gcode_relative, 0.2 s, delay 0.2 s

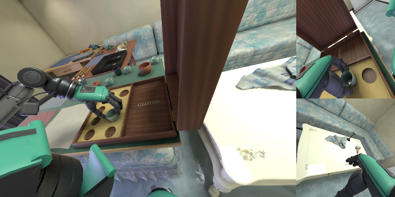R 438 -234 983, 0 0 -100, 100 0 0, 96, tips 15 -12 123, 21 106 124, 4 106 125, -13 107 122, -28 104 102. L 293 383 810, -1 1 -100, -80 60 1, 43, tips 16 -16 125, 24 -72 126, 6 -75 126, -10 -43 56, -22 -42 51. Base. Head 42 25. Camera 250 62 1064, 44 61 -66, 61 -74 -28

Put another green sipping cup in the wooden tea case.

T2 G91 G1 X0.0 Y-0.2 Z-0.3 A0.0 B0.0 C0.0 S60.9
T2 M100 (thumb) -1.0 6.1 0.0
T2 M100 (index) 0.0 -9.7 0.0
T2 M100 (middle) 0.0 -7.7 0.0
T2 M100 (ring) 0.3 1.5 3.8
T2 M100 (little) -0.7 0.2 2.4
